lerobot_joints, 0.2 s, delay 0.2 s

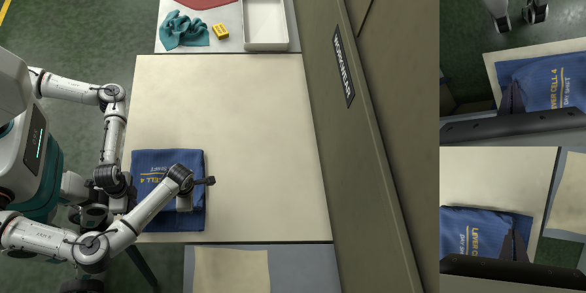R joints 92 25 -97 72 -86 80 52, 570 -137 83, 4 6 -100, -9 -99 -6, 5. L joints 80 -9 -85 85 71 -95 87, 387 -132 83, 14 -1 -99, 10 99 0, 2. Torso joints 339. Base. Camera 620 -653 1310, 5 52 -85, 99 -10 0
{"right_j1.pos": 91.7, "right_j2.pos": 25.1, "right_j3.pos": -97.2, "right_j4.pos": 71.7, "right_j5.pos": -85.8, "right_j6.pos": 80.4, "right_j7.pos": 51.7, "right_grip.pos": 4, "left_j1.pos": 79.9, "left_j2.pos": -9.4, "left_j3.pos": -84.8, "left_j4.pos": 84.7, "left_j5.pos": 71.5, "left_j6.pos": -95.5, "left_j7.pos": 86.5, "left_grip.pos": 1, "t1.pos": 339.0, "forward.pos": 0.0, "left.pos": 0.0, "turn_left.pos": 0.0}

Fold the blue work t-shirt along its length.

{"right_j1.pos": 89.1, "right_j2.pos": 26.5, "right_j3.pos": -97.2, "right_j4.pos": 71.2, "right_j5.pos": -86.0, "right_j6.pos": 78.0, "right_j7.pos": 49.5, "right_grip.pos": 2, "left_j1.pos": 78.2, "left_j2.pos": -10.7, "left_j3.pos": -86.8, "left_j4.pos": 81.9, "left_j5.pos": 70.6, "left_j6.pos": -93.0, "left_j7.pos": 85.6, "left_grip.pos": 2, "t1.pos": 341.1, "forward.pos": 0.0, "left.pos": 0.0, "turn_left.pos": 0.0}
